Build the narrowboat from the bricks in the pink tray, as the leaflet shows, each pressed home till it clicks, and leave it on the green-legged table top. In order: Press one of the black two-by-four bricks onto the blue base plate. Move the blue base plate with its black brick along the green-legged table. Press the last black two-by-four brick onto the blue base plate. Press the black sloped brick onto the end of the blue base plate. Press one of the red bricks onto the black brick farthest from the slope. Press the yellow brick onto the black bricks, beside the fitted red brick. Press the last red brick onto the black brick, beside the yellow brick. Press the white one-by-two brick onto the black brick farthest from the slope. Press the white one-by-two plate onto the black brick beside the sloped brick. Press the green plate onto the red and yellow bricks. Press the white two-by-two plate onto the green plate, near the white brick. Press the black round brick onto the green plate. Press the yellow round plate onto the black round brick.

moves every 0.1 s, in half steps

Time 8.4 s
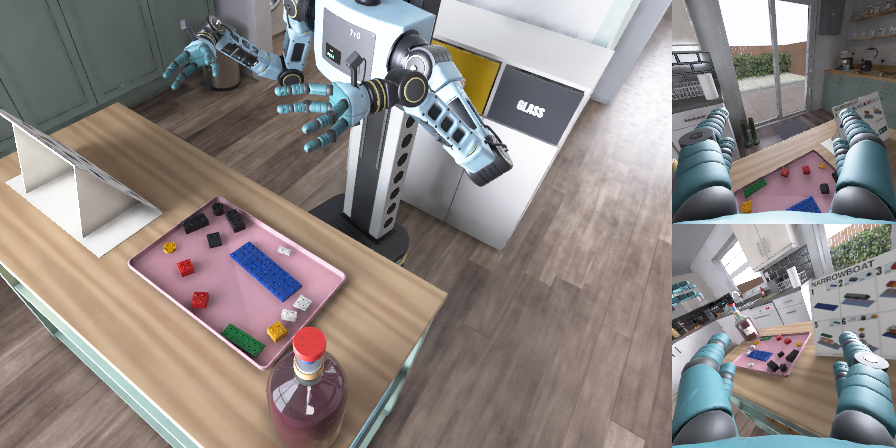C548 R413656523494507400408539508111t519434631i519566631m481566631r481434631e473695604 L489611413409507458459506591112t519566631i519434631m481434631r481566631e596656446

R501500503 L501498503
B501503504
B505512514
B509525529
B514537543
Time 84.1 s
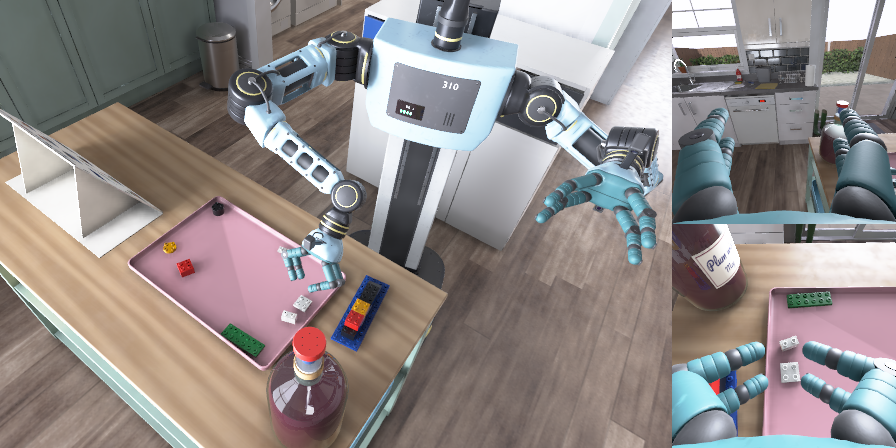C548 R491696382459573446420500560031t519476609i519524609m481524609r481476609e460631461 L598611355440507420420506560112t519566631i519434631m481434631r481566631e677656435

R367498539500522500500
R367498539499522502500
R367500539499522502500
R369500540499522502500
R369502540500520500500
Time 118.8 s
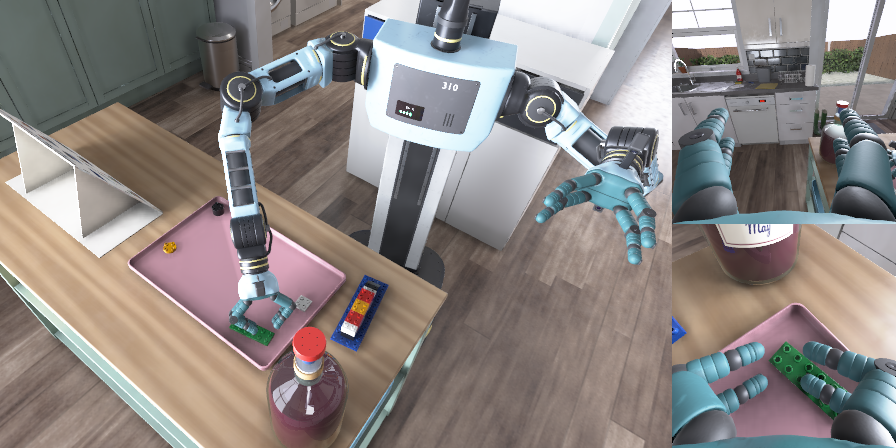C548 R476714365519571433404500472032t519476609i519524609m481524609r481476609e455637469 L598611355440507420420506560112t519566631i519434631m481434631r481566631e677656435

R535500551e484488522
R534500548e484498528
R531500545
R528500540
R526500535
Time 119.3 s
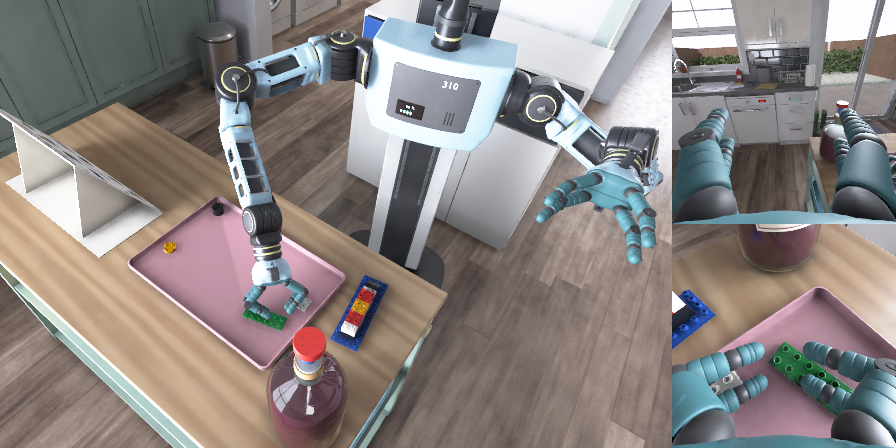C548 R482714374519572433404500472032t519476609i519524609m481524609r481476609e451636474 L598611355440507420420506560112t519566631i519434631m481434631r481566631e677656435

R518500528
R514498520
R506490513
R504482506500498500500
R501476503502490501500
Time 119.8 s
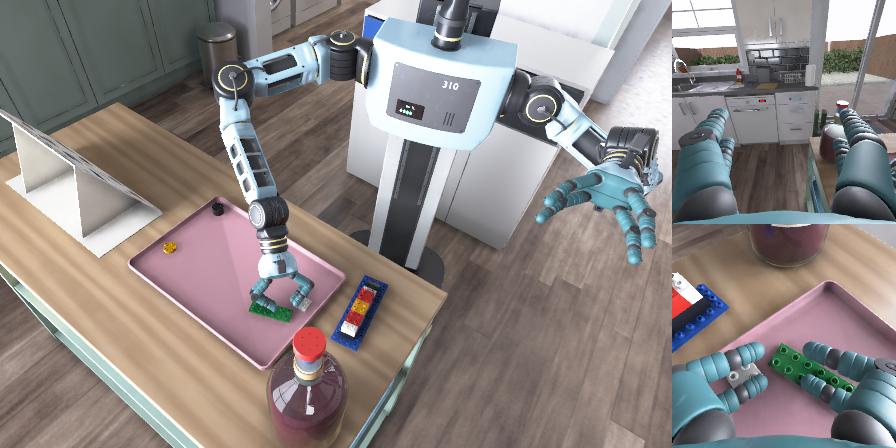C548 R484713378520572433404500472032t519476609i519524609m481524609r481476609e450636478 L598611355440507420420506560112t519566631i519434631m481434631r481566631e677656435

R497474501504480501500e501468492
R494478500506468502500e501484492
R492480497508458503500
R494486498508452503500
R496488499508448503500
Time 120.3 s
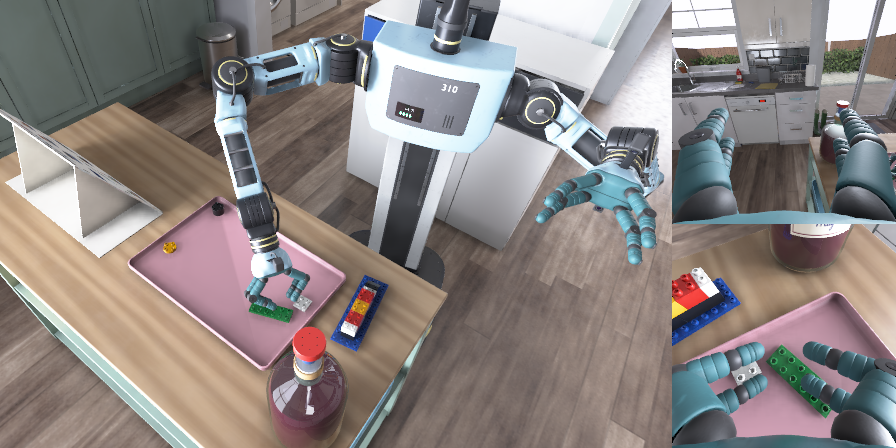C548 R483709378531575442412500453032t519476609i519524609m481524609r481476609e450635477 L598611355440507420420506560112t519566631i519434631m481434631r481566631e678656434

R496492501505446504500
R495494502505446504500
R495496502505448504500
R495498502505450504500
R495500502502456505500
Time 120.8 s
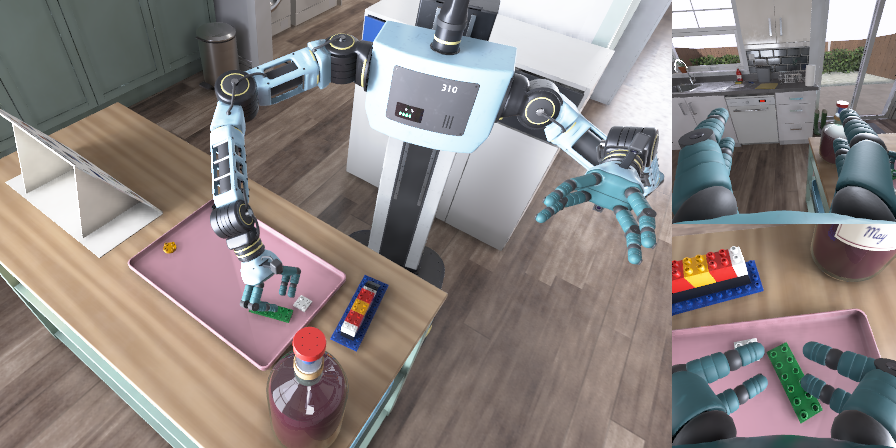C548 R482708378547578460435500424032t519476609i519524609m481524609r481476609e453641473 L598611355440507420420506560112t519566631i519434631m481434631r481566631e678656434

R495500502502464505500
R495500502501476503500
hold
hold
hold
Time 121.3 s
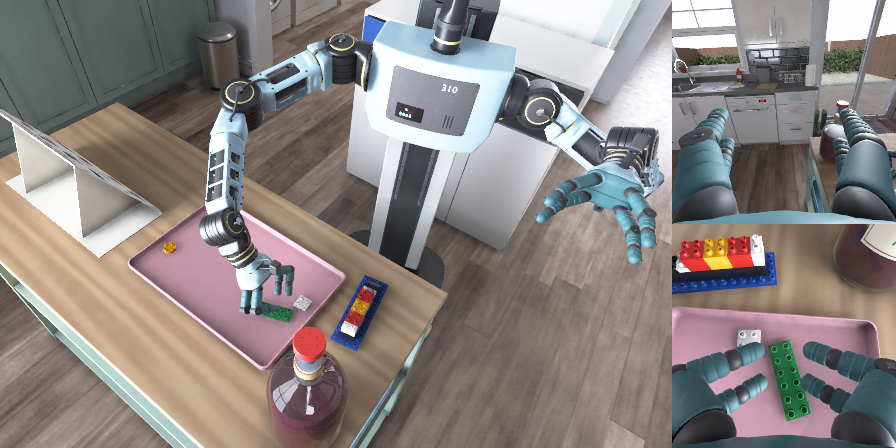C548 R482708378552579469448500414032t519476609i519524609m481524609r481476609e455642469 L598611355440507420420506560112t519566631i519434631m481434631r481566631e677656434

hold
hold
hold
R499500502
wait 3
R501506503504492512500
R502512501509482522500
R502516501513476530500
R503518499513474530500
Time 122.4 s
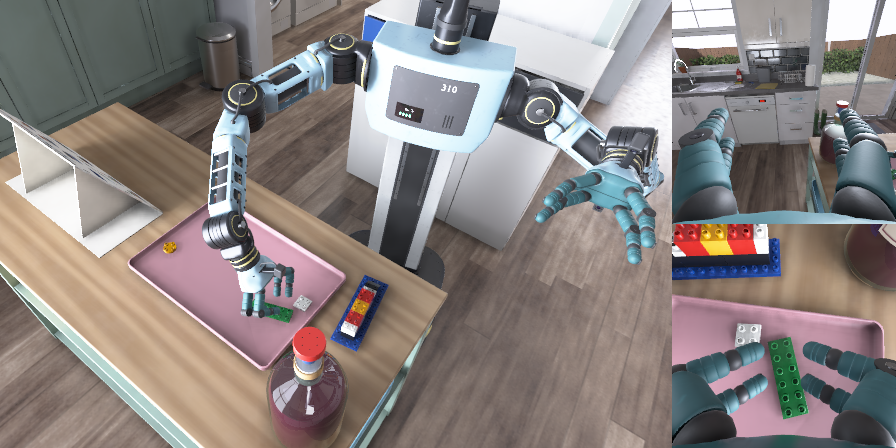C548 R482710378547585475455499411032t519476609i519524609m481524609r481476609e458641465 L598611355440507420420506560112t519566631i519434631m481434631r481566631e677656434

R500518500513476528500
R500518500511478527500
R499518502510480525500
R502518501508482520500
R501518503505488515500
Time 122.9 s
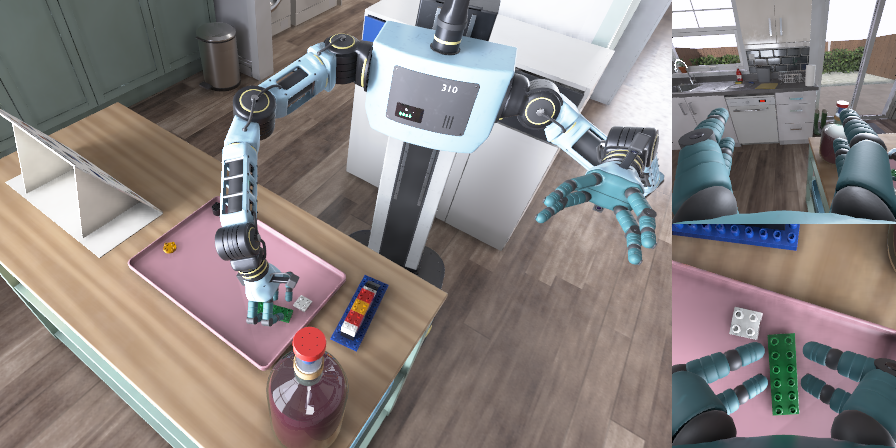C548 R481715378533594489469500405032t519476609i519524609m481524609r481476609e464640458 L598611355440507420420506560112t519566631i519434631m481434631r481566631e677656434

R501516503503492510500
R499514504502496505500
R497510503t500506500i500494500m500494500r500506500
R499508504t500502500i500499500m500498500r500501500
R501504503t500503499i500496498m500496498r500504498
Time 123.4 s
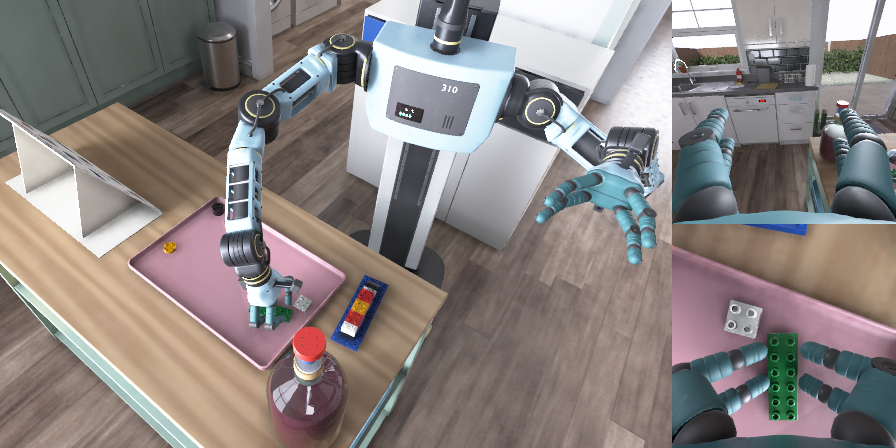C548 R481718378530595492473500404026t519479609i519521609m481521609r481478609e466641456 L598611355440507420420506560112t519566631i519434631m481434631r481566631e678656434

Rt500505500i500495500m500495500r500505500
Rt500504500
Rt500504501r500504501
Rm500500501r500501500
R499500502t500501499i500498499m500498499r500503498
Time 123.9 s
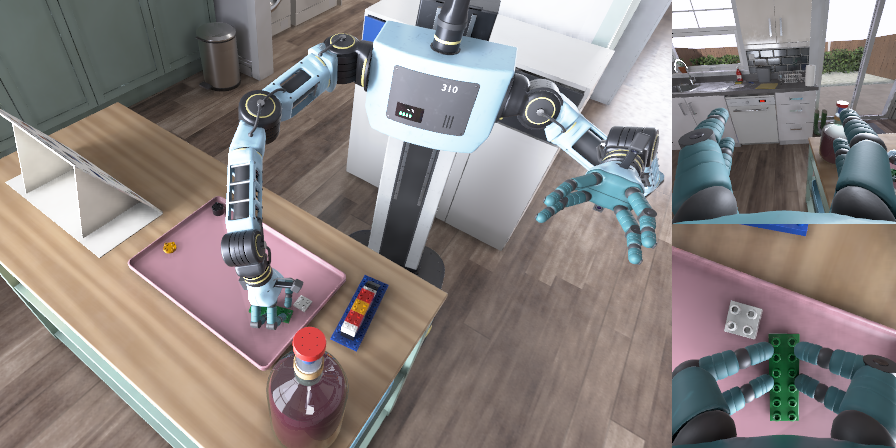C548 R481718378530595492473500404016t519484609i519516609m481518609r481482609e467641456 L598611355440507420420506560112t519566631i519434631m481434631r481566631e678656434

R499498502t500503498i500495497m500494497r500506497
R499492502
R499484502i500497498
R499470502i500499500
R501460504
R501466504
